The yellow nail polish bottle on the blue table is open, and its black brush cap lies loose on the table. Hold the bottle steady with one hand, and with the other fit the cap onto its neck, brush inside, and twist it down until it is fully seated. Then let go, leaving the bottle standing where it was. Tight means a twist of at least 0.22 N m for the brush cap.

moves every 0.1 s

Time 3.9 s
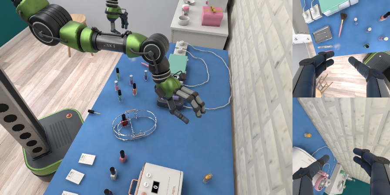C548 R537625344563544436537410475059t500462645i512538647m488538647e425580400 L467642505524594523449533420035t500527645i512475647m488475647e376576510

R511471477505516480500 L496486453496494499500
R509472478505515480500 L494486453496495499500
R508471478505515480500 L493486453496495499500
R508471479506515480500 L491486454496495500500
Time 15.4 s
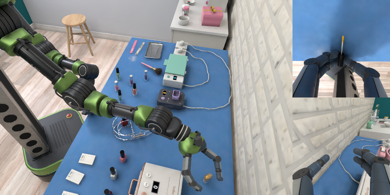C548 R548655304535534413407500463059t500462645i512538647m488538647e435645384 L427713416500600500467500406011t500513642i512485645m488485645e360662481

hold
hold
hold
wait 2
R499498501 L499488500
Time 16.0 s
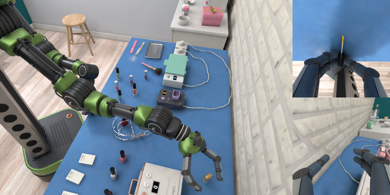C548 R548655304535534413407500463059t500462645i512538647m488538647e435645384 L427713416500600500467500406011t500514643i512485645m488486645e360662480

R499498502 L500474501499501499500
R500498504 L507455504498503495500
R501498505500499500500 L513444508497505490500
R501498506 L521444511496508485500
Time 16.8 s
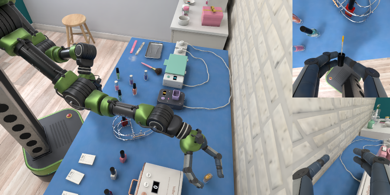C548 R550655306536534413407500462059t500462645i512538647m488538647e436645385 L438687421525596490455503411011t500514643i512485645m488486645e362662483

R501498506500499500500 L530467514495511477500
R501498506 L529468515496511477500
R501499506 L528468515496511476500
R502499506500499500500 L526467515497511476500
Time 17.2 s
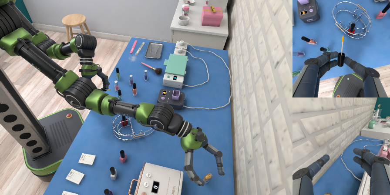C548 R551655308536534413408500461059t500462645i512538647m488538647e436645386 L449677425546587481446511417011t500514643i512485645m488486645e362663486

R502499506 L525467516498511476500
R502498505 L523466516499511476500
R501498505500499500500 L521466516499510476500
R501498505 L519466516500510476500
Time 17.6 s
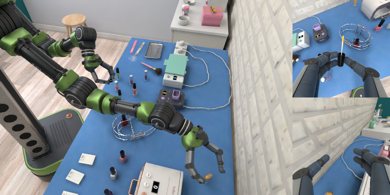C548 R552655310537534414408500461059t500462645i512538647m488538647e436644387 L457666430564572473441524423011t500514643i512485645m488486645e362664489

R501498506500499499500 L517465517501510476500
R501498506 L515465517502510476500
R501498506500499500500 L514464517502509476500
R501498506500499500500 L512464518502509476500
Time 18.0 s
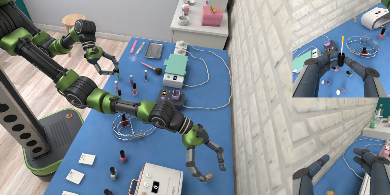C548 R553655312538534414408500460059t500462645i512538647m488538647e436645387 L463655435577554466441541430011t500514643i512485645m488486645e362665493

R502499506 L510464518503509476500i500520491
R502499506500499500500 L508465518504509476500
R502499506 L506465518505508476500
R501498506500499500500 L503465518505508475500
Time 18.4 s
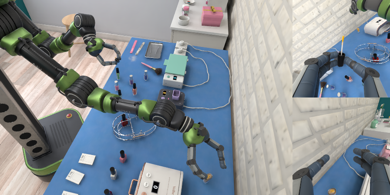C548 R554655313539534414409500459059t500462645i512538647m488538647e437644388 L467644440585533460448558438011t500514643i512485645m488486645e362665496

R501498506 L502465518506508475500
R501498506500499500500 L500465518506508476500
R501498506 L498466518507507476500
R501499506500499500500 L496467518508507476500
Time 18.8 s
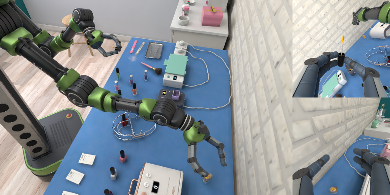C548 R555655315539535415409500458059t500462645i512538647m488538647e437644388 L467632446588513454460574446011t500514643i512485645m488486645e361667499

R501498506 L494468518508506476500
R501498506500499499500 L493469518509506476500
R501498505 L492471516509505478500
R500499504 L493479512507504484500
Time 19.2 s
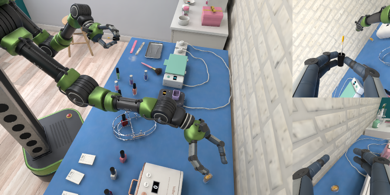C548 R556655317540534415410500457059t500462645i512538647m488538647e437645389 L466622451585496448478587456011t500514643i512485645m488486645e360668502

R500499502500499500500
L497494503501501496500
hold
hold
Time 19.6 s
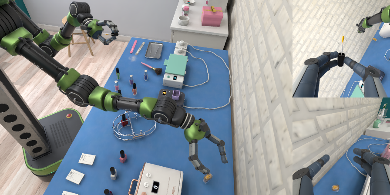C548 R556655317541534416410500456059t500462645i512538647m488538647e437645389 L465619453584491446484590460011t500514643i512485645m488486645e360668502

R498498501
L498498501501500499500t500481492
R499498503 L495491505503502493500
R500498504 L492484510507503486500
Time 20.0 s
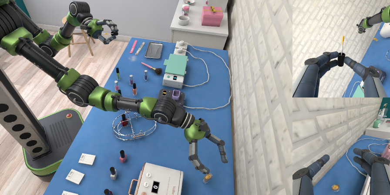C548 R556655318541534416410500456059t500462645i512538647m488538647e437645389 L464618453583489445487591461011t500514643i512486645m488486645e360668503

R501498505 L489478515509504481500
R501498506499499500500 L486476516511504478500
R501498506 L485476516512504478500
R501499506 L484477516513504477500
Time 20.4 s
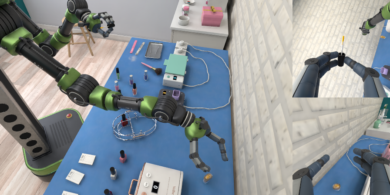C548 R557655319542534416410500456059t500462645i512538647m488538647e438645390 L461610458576477439507596473011t500514643i512486645m488486645e358669505

R501499506500499500500 L483478515513504478500
R501499506 L482480515514503478500
R501498506 L481482515514503478500
R501498506500499500500 L481483514514502478500
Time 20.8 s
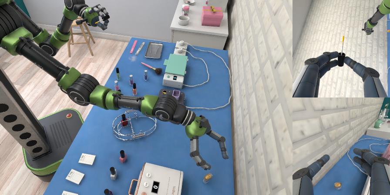C548 R558655321542534416411500455059t500462645i512538647m488538647e438645391 L455604463567470432529595487011t500514643i512486645m488486645e357670508

R501498506 L480485514515502479500
R501498506 L480486514515502479500
R501498506500499499500 L480487514516501479500
R501498506 L481489514516501480500
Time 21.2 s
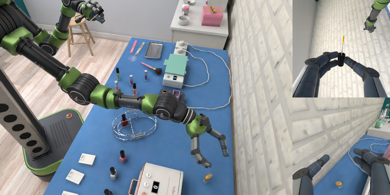C548 R559655323543534416411500454059t500462645i512538647m488538647e438645391 L449600467559467426550586502011t500514643i512486645m488486645e355671510

R501499506500499500500 L480491514517500480500
R501499506500499500500 L480492514517500481500
R501499506 L480493514517500481500
R501498506500499500500 L481494513517500481500
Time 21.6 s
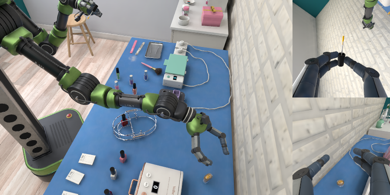C548 R560655325544534417412500453059t500462645i512538647m488538647e438645392 L443597471552471420567572517011t500514643i512486645m488486645e353672512

R501498506 L481496513518499481500
R502498506500499500500 L481497513518499481500
R502498506 L482498514518498482500
R501498506500499500500 L482499514519498482500
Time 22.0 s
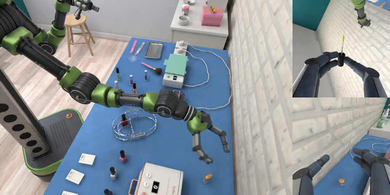C548 R561655326545534417412500453059t500462645i512538647m488538647e439644393 L438597475548477415579552531011t500514643i512486645m488486645e351673514

R501498506 L483500514519497483500
R501498506500499500500 L483501514519497483500
R501499506 L483503514519497484500
R501498506500499499500 L484504515520496484500
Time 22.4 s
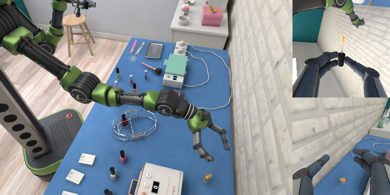C548 R562655328545534418412500452059t500462645i512538647m488538647e439644393 L433598479547487413586529542011t500514643i512486645m488486645e348674516

R501498506 L485506515520496484500
R501498506500499500500 L486508515520496484500
R500498505500499500500 L488509514517496487500
L490508511513497490500
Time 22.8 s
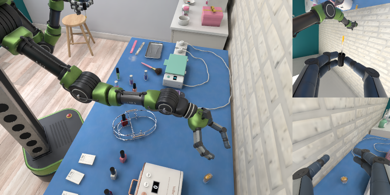C548 R562655330546534418413500451059t500462645i512538647m488538647e439644394 L429601484550498413587506550011t500514643i512486645m488486645e344676517

R499498502 L493505507
L496503503504499497500
hold
hold
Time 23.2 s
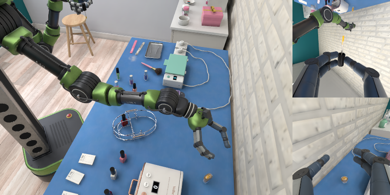C548 R562655330546534418413500451059t500462645i512538647m488538647e439644394 L428602485551500414586500551011t500514643i512486645m488486645e342677517

hold
L498499501
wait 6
R499500501 L498501500
R499504501e501505500 L498505500e500506500
R498511501e501512500 L498512500e501513500
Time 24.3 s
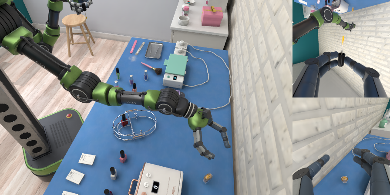C548 R562655330546534418413500451059t500462645i512538647m488538647e439645394 L428602485551500414586500551011t500514643i512486645m488486645e342677517

R498519500e501520500 L499520500e501521500
R498526500e501525500 L499527501e498526499
R499531500e501526500 L499532501e494529499
R499531500e501527500 L498532501e495529499
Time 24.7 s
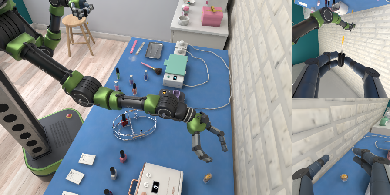C548 R562663330546534418413500451059t500462645i512538647m488538647e439652394 L428610485551500414586500551011t500514643i512486645m488486645e341684517

R498529501e501527500 L498530500e497529499
R498527501e501527500 L498528500e499528499
R498525501e501526500 L498526500e501527500
R499525500e501526500 L499526500e501527500
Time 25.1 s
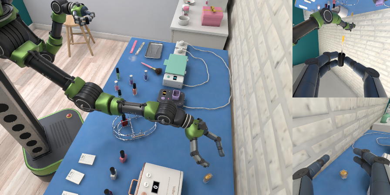C548 R562673330546534418413500451059t500462645i512538647m488538647e439661394 L428620485551500414586500551011t500514643i512486645m488486645e340693517

R499525500e501526500 L499526501e501527500
R499525500e501526500 L499526501e501527500
R499525500e501526500 L498526501e501527500
R498526500e501527500 L498527500e500528500
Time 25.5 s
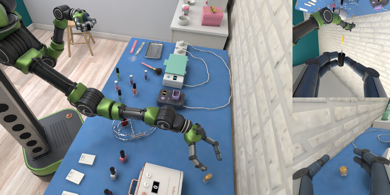C548 R562681330546534418413500451059t500462645i512538647m488538647e439669394 L428628485551500414586500551011t500514643i512486645m488486645e340702517

R498526500e501527500 L498527500e501528500
R498526501e501527500 L498527500e501528500
R499522501e501526500 L499523500e505526501
R499516501e502523500 L499517500e508522501
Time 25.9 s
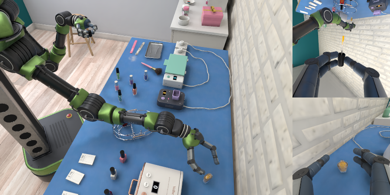C548 R562690330546534418413500451059t500462645i512538647m488538647e439678394 L428637485551500414586500551011t500514643i512486645m488486645e340711517

hold
L498504501
hold
hold
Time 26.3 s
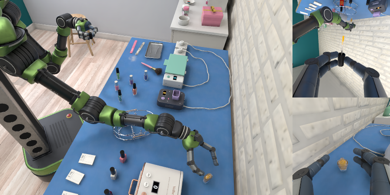C548 R562692330546534418413500451059t500462645i512538647m488538647e439682394 L428639485551500414586500551011t500514643i512486645m488486645e342714517

hold
L499500500
Li500520490m500518492
hold
R498499500
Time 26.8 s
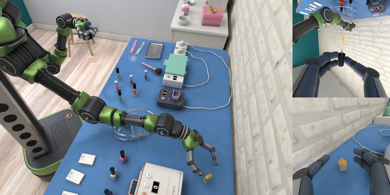C548 R562692330546534418413500451059t500462645i512538647m488538647e439682394 L428639485551500414586500551011t500514643i512486645m488486645e342714517

hold
hold
hold
R501503496t500503500i500497500m500497500
R503508493t500506500i500495500m500495500
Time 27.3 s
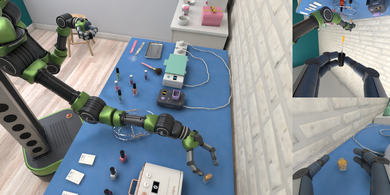C548 R562692330546534418413500451058t500462645i512537647m488537647e439682394 L428639485551500414586500551011t500514644i512486645m488487645e342714517

R505517490t500502500i500497500m500497500
R504525491t500508499i500494499m500494499
R503532493t500499500i500501500m500501500
R501534496i500501500m500501500
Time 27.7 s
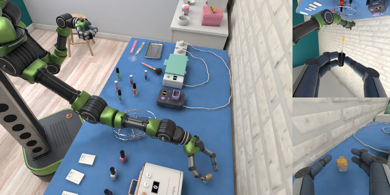C548 R564700327546534418413500451047t500468645i512532646m488532646e441679392 L428640485551500414586500551011t500514644i512486645m488487645e342714517

R499529498
R498523500
R498514501
hold
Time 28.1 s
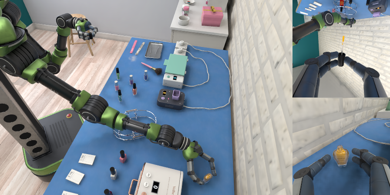C548 R564708326546534418413500451052t500465645i512534646m488534646e442677392 L428640485551500414586500551011t500514644i512486645m488487645e342714517

hold
hold
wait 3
R499498500
R500498500
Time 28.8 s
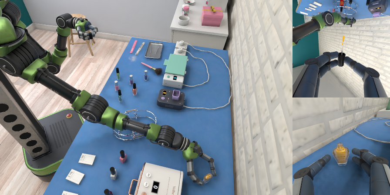C548 R565709327546534418413500451052t500465645i512534646m488534646e442677392 L428640485551500414586500551011t500514644i512486645m488487645e342714517

hold
hold
hold
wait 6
Rt500505500i500495500m500495500
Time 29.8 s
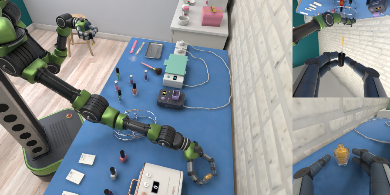C548 R565709327546534418413500451052t500465645i512534646m488534646e443676391 L428640485551500414586500551011t500514644i512486645m488487645e342714517

hold
hold
Rt500504500i500495500m500495500
Rt500504500i500495500m500495500
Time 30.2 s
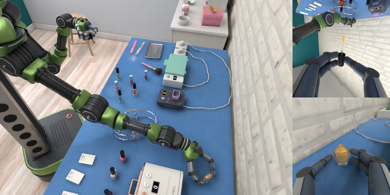C548 R565709327546534418413500451041t500471645i512528646m488528646e443676391 L428640485551500414586500551011t500514644i512486645m488487645e342714517

Rt500504500i500495500m500495500
Rt500504500i500495500m500495500
Rt500504500i500495500m500495500
Rt500504500i500495500m500495500
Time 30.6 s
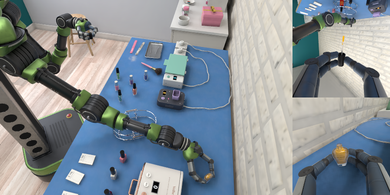C548 R565709327546534418413500451032t500475645i512524647m488523646e443676391 L428640485551500414586500551011t500514644i512486645m488487645e342714517

Rt500499500i500501500m500495500
Rt500499500i500501500m500495500
Rt500504499i500496499m500498499
Rt500516495i500488497m500491497
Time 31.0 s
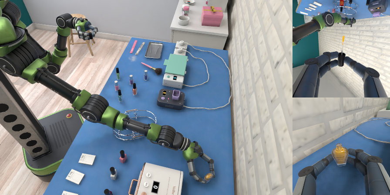C548 R565709327546534418413500451030t500474645i512524647m488520647e443676391 L428640485551500414586500551011t500514644i512486645m488487645e342714517

Rt500525490i500480494m500484494
Rt500527488i500478492m500480492
hold
Rt500524490i500477492m500479492
Ri500477491
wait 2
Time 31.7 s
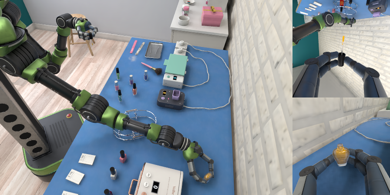C548 R565709327546534418413500451025t500478644i512522646m488520646e443676391 L428640485551500414586500551011t500514644i512486645m488487645e342714517

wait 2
R498496500 L498498500
R498491500e501492500 L498493500e500494500
R498483500e501483500 L499484500e500485500
R498473500e501475500 L499474501e502476500
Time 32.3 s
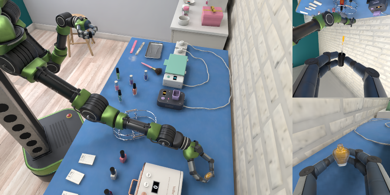C548 R565706326546534418413500451025t500478644i512522646m488520646e443675391 L428637485551500414586500551011t500514644i512486645m488487645e342713517

R498465501e500472500 L498467501e505470501
R498463501e500471500 L498465501e506469501
R499466501e501470500 L498467500e504470500
R499469501e501470500 L499469500e502471500
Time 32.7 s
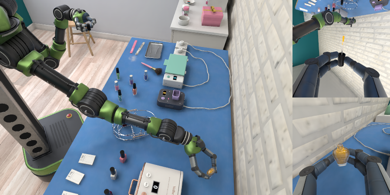C548 R565697327546534418413500451025t500478644i512522646m488520646e442666392 L428627485551500414586500551011t500514644i512486645m488487645e344703518

R499470500e501469499 L499471500e500472500
R498470500e501469499 L499472501e499472500
R498471500e501469499 L498473501e498472499
R498475500e502468499 L498477501e494474499
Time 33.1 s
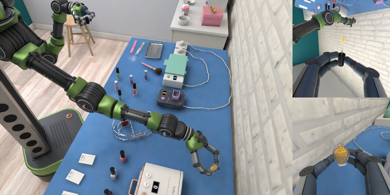C548 R565687327546534418413500451025t500478644i512522646m488520646e442657392 L428617485551500414586500551011t500514644i512486645m488487645e344694518

R498483501e502474499 L498484500e493481499
hold
hold
hold
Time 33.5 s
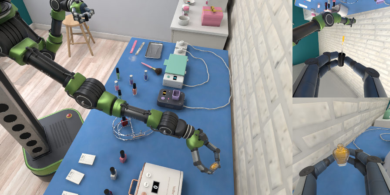C548 R565684327546534418413500451025t500478644i512522646m488520646e443651391 L428615485551500414586500551011t500514644i512486645m488487645e342689517

R499497500
hold
hold
R497493502500496500500 L498500501
R496490504500491500500 L499502501
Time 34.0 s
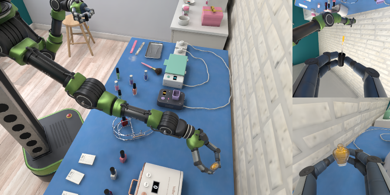C548 R565684327547534419413500450025t500478644i512522646m488520646e442652391 L428615485551500414586500551011t500514644i512486645m488487645e342689517

R495488506500484500500 L499504501
R494489509500479500500t500523491m500478491 L499505500
R494489512500475499500 L498506500
R493489515500474499500 L499506500
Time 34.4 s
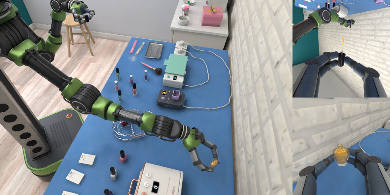C548 R564681329561535429424499435025t500478644i512522646m488520646e436659389 L428616485551500414586500551011t500514644i512486645m488487645e340690517

R492489520500473499500 L499506501
R490489524500473499500 L499506501
R488488529500473499500 L499507501
R486489532500474499500 L499507501
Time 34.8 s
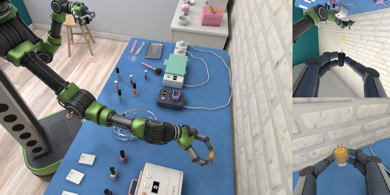C548 R562679336579535449446500416025t500478644i512522646m488519646e430664387 L428619485551500414586500551011t500514644i512486645m488487645e338691517

R484488537500474499500 L499506501
R482489541500474500500 L499506501
R480489547500474500500 L499506500
R477489552500474500500 L499507500
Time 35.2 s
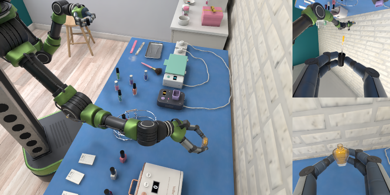C548 R557675349590534473472500404025t500478644i512522646m488519646e426668387 L429621485551500414586500551011t500514644i512486645m488487645e336691516

R474488557500474500500 L499507500
R471489560500474501500 L499506501
R469489562500475501500 L498506501
R467489563500476501500 L498506501
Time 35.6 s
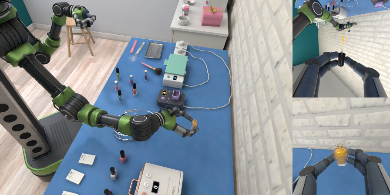C548 R549672368594534499499500400025t500478644i512522646m488519646e421672390 L429623485551500414586500551011t500514644i512486645m488487645e334692516

R466490564500477500500 L499506500
R464490564500478500500 L499506500
R463491563500479501500 L499507500
R461491562500480501500 L499507500
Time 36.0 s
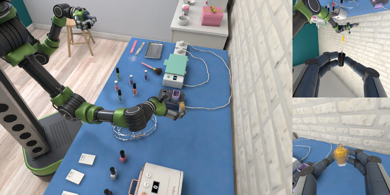C548 R538668388592534521523500403025t500478644i512522646m488519646e417677394 L429625485551500414586500551011t500514644i512486645m488487645e331692516

R460492561500481501500 L499507500
R459493560500482501500 L499506501
R458493559500483501500 L499506501
R456493559500483501500 L498506501
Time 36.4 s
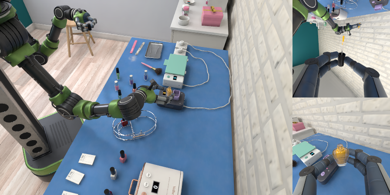C548 R526666408586534539542500409025t500478644i512522646m488519646e412682400 L429628485551500414586500551011t500514644i512486645m488487645e330693515

R454494558500483501500 L498507500
R453495557500483500500 L499507500
R452496555500484500500 L499506500
R451496554500484501500 L499506501
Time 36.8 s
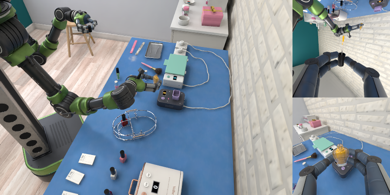C548 R511664426577534554557499418025t500478644i512522646m488519646e405686405 L429630485551500414586500551011t500514644i512486645m488487645e327693515

R449497553500485501500 L499506501
R448497552500485501500 L499507501
R446497550500485500500 L499506500
R445497549500485500500 L498506500
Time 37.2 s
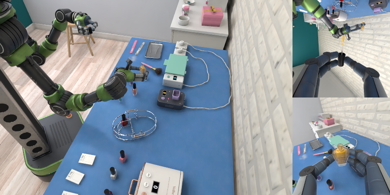C548 R495663443567534565570499428025t500478644i512522646m488519646e398689410 L429632485551500414586500551011t500514644i512486645m488487645e326693515

R443498547500486500500 L498506500
R442499545500486501500t500522492i500476491 L499507500
R440500543500486501500 L499507501
R439500542500486500500 L499507501
